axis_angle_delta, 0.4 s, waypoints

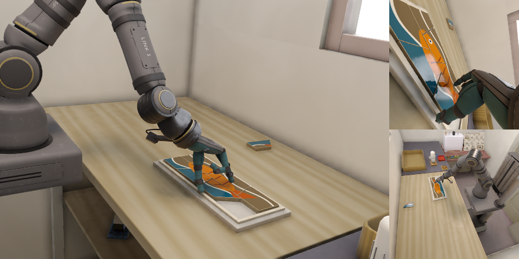R 416 -261 38, 9 -39 -92, 100 3 9, 47, tips 13 -1 105, 13 79 106, 6 37 61. Base. Camera -73 -901 431, 52 79 -33, 85 -52 8

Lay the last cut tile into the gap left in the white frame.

position: 3.3 1.5 3.0; rotation: 0.56 0.01 -0.83 11.0; gripper: 4.7; thumb: 0.0 0.0 0.0; index: 0.0 0.0 0.0; middle: 0.0 0.0 0.1
base: 0.0 0.0 0.0
